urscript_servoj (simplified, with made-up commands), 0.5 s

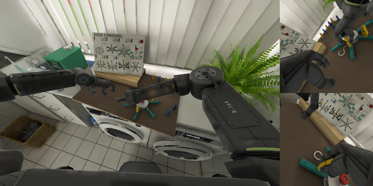R joints 89 6 -115 96 43 -68 110, 506 79 63, 4 8 -100, 100 1 4, 5, tips 12 29 105, 22 45 106, 4 49 105, -8 36 47, -18 35 43. L joints 103 60 -121 106 93 -33 -2, 525 221 124, 0 0 -100, -71 70 0, 36, tips 12 -15 104, 20 -63 105, 6 -64 105, -8 -34 55, -18 -33 50. Torso joints 807. Base. Head 2 49. Camera 132 5 584, 65 2 -76, 4 -100 0
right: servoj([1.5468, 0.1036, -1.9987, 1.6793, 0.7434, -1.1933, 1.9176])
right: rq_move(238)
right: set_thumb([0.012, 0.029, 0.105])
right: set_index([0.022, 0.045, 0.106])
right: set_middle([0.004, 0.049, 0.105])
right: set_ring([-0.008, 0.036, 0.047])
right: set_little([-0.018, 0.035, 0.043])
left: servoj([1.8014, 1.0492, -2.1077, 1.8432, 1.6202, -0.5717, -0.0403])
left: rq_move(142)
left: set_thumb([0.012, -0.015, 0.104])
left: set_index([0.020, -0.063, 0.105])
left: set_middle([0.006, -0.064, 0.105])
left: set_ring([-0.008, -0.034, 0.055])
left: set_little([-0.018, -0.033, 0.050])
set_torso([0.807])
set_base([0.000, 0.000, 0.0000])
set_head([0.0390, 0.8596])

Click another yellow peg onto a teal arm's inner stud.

right: servoj([1.5129, 0.0946, -2.0121, 1.6476, 0.7142, -1.1764, 1.9217])
right: rq_move(255)
right: set_thumb([0.018, 0.054, 0.094])
right: set_index([0.017, 0.032, 0.100])
right: set_middle([0.004, 0.039, 0.100])
right: set_little([-0.018, 0.034, 0.043])
left: servoj([1.7985, 1.0457, -2.1062, 1.8363, 1.6268, -0.5716, -0.0466])
left: rq_move(143)
left: set_thumb([0.013, -0.015, 0.104])
left: set_middle([0.006, -0.063, 0.105])
left: set_little([-0.017, -0.033, 0.049])
set_base([0.000, 0.000, 0.0002])
